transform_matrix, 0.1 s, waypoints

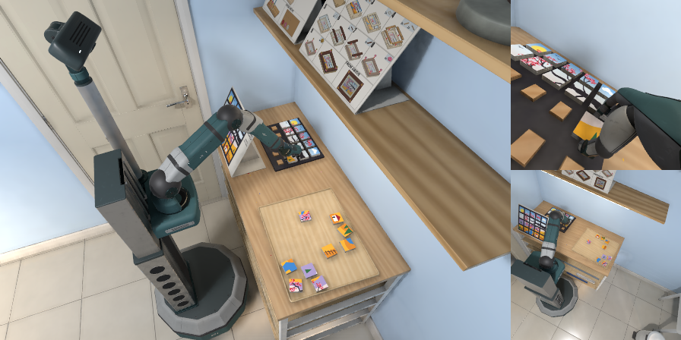R 684 205 30, 0 24 -97, 100 -3 0, 31, tips 16 14 124, 15 75 125, 7 44 66. Base. Camera 178 -784 1227, 19 62 -76, 93 -35 -6
matrix: 0.026 1.000 0.004 0.684 0.972 -0.027 0.235 0.205 0.235 -0.002 -0.972 0.030; gripper: 0.031; thumb: 0.016 0.014 0.124; index: 0.015 0.075 0.125; middle: 0.007 0.044 0.066
base: 0.000 0.000 0.000

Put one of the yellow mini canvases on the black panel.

matrix: 0.027 1.000 0.000 0.684 0.973 -0.027 0.229 0.205 0.229 -0.006 -0.974 0.030; gripper: 0.016; thumb: 0.017 0.018 0.124; index: 0.015 0.071 0.125; middle: 0.007 0.044 0.067
